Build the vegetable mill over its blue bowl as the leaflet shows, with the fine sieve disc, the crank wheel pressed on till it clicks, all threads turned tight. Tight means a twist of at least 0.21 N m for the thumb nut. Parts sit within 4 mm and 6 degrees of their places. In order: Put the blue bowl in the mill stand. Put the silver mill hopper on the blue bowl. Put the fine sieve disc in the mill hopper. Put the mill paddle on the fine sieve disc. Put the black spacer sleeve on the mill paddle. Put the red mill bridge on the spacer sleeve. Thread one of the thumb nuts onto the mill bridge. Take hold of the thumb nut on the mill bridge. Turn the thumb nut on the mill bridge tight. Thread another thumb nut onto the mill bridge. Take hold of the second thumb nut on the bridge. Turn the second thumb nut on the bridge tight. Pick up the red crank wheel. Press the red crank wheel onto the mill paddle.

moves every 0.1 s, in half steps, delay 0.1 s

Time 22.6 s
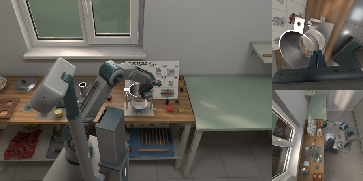C542 R516772536488594531534533412004e474665467

R498520501e518510496
R500518500503500501500e515508499
R500526500e517512500
R500536500e520518503
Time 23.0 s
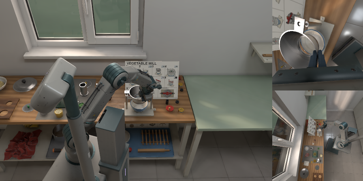C542 R516777536488594532535534413004e477668466

R500532500e518516502
R500520500e513510500
R499510498e508506499
Re504502499
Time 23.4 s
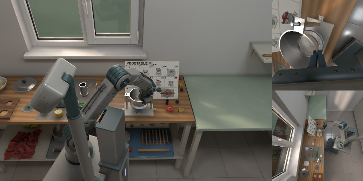C542 R516783536488594532535534413004e481671467

hold
hold
R500500500500500500520
hold
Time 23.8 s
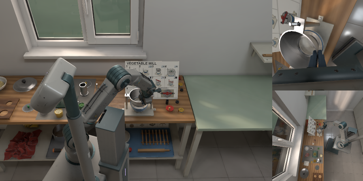C542 R516784536488594532535535413004e481671467

hold
hold
hold
hold
R498482501e500494487
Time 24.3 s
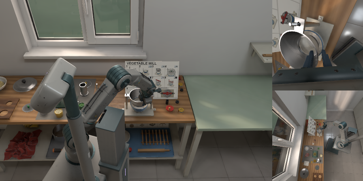C542 R517784536488594532535535413024e481671467

R498464501e495488479
R489452500e484478478
R473454501498502501500
R439464507497506499500
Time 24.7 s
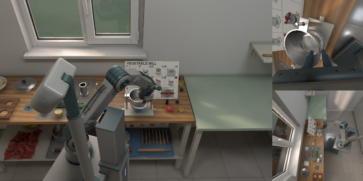C542 R516778536488594533535535413024e480669463

R406478510497510499500
R376492510496512499500
R365498510494514500503
R362504511493516498500
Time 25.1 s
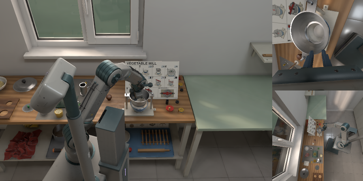C542 R499773537491594531530533410024e468661463

R360508512495518498500
R362510511493520498500
R362510511494520500500
R362510511494522500500
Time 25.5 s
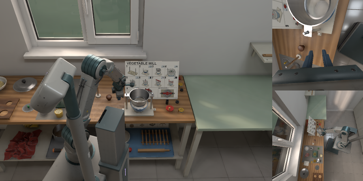C542 R471775540495596528518529406027e451655467

R362512511491522499503
R362512511491522499500
R359512510492522501500
R359512510492524501500
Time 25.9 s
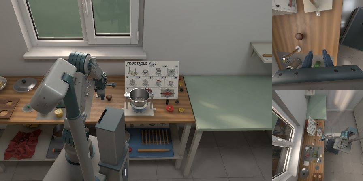C542 R443777543500597524504524403030e434653472

R359510510492524501500
R360512512492524501500
R361510509492526501504
R361512509492526501500
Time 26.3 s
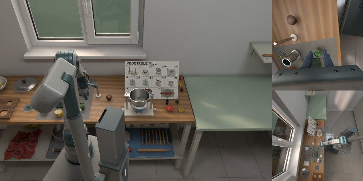C542 R415779545503598519488519403030e417655476

R359512510492524503505
R359512510494524502500
R359510510494524502500
R359510510492522503500
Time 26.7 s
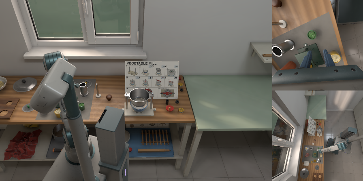C542 R387781547505599513471514405035e401661481

R360510512493522505500
R362512511493522505500
R359512510495522504504
R359512510495520504500
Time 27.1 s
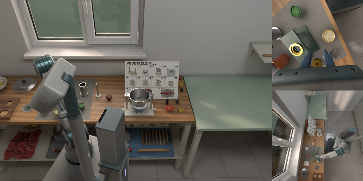C542 R358783550504600507456508411035e386669485

R359514510495520504500
R362520511495518504500
R364528510495518504500
R370540510498516505500
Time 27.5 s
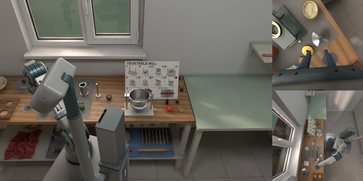C542 R330786552503600503443504418039e371683489

R381550511498514505500
R408560509497510503500
R436562506499506503500
R467552503
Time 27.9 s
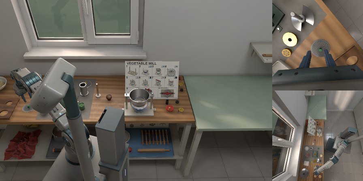C542 R306796554501600500435501424039e359704493

R486536503
R497520503
hold
R500500500
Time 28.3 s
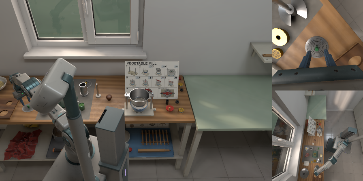C542 R301804555501600500434501425039e356713494

hold
hold
R499516504
R499532509
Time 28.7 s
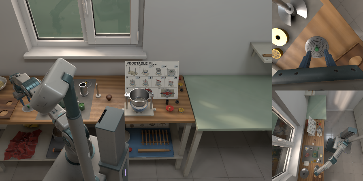C542 R301804555500600500434501425039e356713494

R500548506
R499548504
R501538502
R501528502
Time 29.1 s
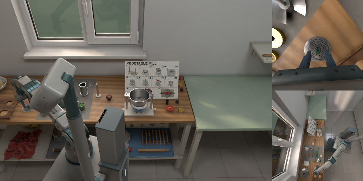C542 R301812556501600500434501424039e355719496

R500514500
hold
hold
R500498500500500500461
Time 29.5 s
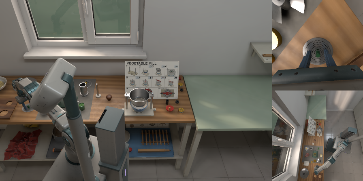C542 R301816556500600500434501425039e355722496

hold
hold
hold
hold
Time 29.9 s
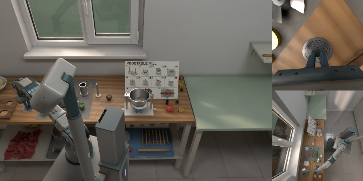C542 R301816556500600500434500424013e355722496

hold
R500484500
R502464499
R513436500500502500500
R531418498
R561406499500504500500
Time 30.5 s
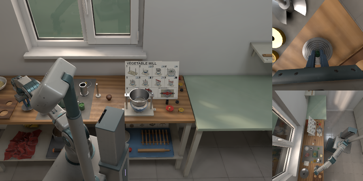C542 R302809556500600500434501425013e356717496

R589408498500504500500
R610420499500506500500
R620434498
R629446499499506498500
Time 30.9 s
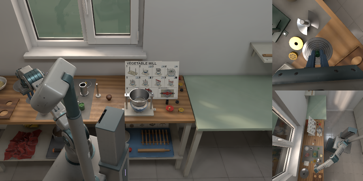C542 R317792556500600501432500427013e365694493

R631452498499506498500
R631458498499506498500
R633462497499506498500
R633464499499506498500
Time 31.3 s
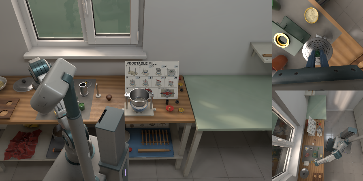C542 R344782555500600501429501429013e380677489

R633466499500508500500
R635468499498508501500
R635470499497508499500
R635472499499506498500
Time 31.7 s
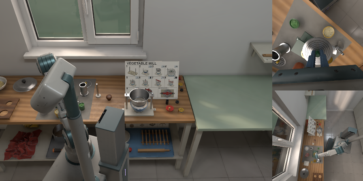C542 R371775554500600501426501433013e394666485

R635474497499506498500
R635474499500508500500
R635476499500508500500
R635478499499508498500
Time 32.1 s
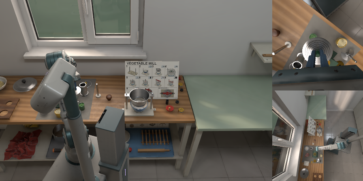C542 R398769554500600500422500437013e406660482

R637480498499508498500
R637482498499508498500
R639484497500506500500
R637488498500506500500
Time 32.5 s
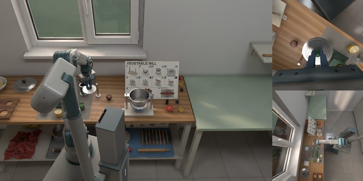C542 R426765553501600500419501441013e417658481

R638490500500508500500
R638492500499508498500
R637494498499506498500
R637496498500506500500
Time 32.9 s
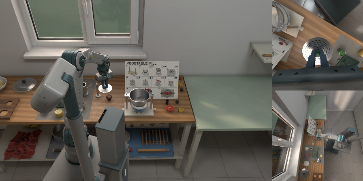C542 R454763552501600499416500445013e426659483

R637500498500506500500
R638504500502506499500
R637512498
R633524497499504498500
